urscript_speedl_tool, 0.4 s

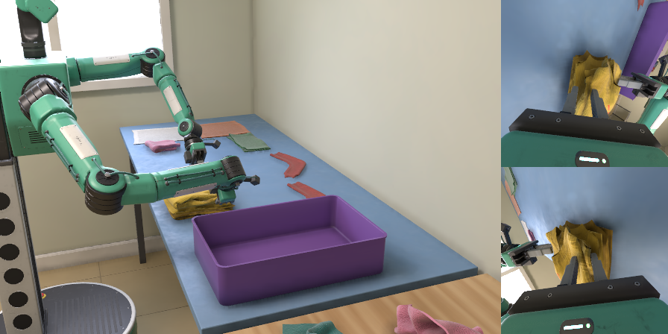R -119 678 1591, -26 67 69, 24 74 -63, 26. L -180 677 1744, 26 68 -69, 24 -73 -64, 26. Base. Camera 740, -1 34 94, 100 2 0

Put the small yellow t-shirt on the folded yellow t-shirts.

speedl(in_tool([-0.001, 0.029, -0.034, 0.00, 0.00, 0.00]), a=5) # right
rq_move(194) # right
speedl(in_tool([-0.001, -0.028, -0.033, 0.00, 0.00, 0.00]), a=5) # left
rq_move(195) # left
set_base([0.000, 0.000, 0.000])
